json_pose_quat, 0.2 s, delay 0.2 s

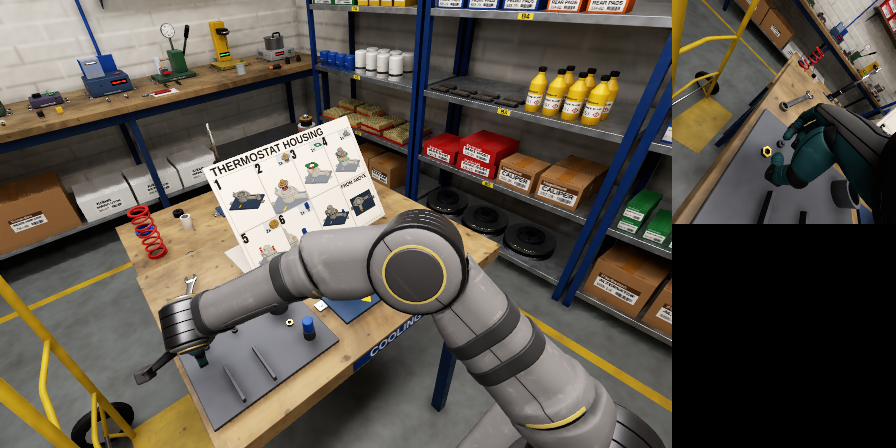R 566 249 31, 0 0 -100, 99 -12 0, 12, tips 14 22 90, 14 57 91, 5 36 62. Base. Camera 96 263 583, 65 -48 -59, -63 -78 -6
{"arm": {"position": [0.566, 0.249, 0.031], "rotation": [0.001, -0.748, -0.663, 0.000], "gripper": 0.012, "thumb": [0.014, 0.022, 0.090], "index": [0.014, 0.057, 0.091], "middle": [0.005, 0.036, 0.062]}, "base": [0.000, 0.000, 0.000]}

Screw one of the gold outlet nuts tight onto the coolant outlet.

{"arm": {"position": [0.568, 0.248, 0.008], "rotation": [-0.002, -0.745, -0.667, -0.003]}}
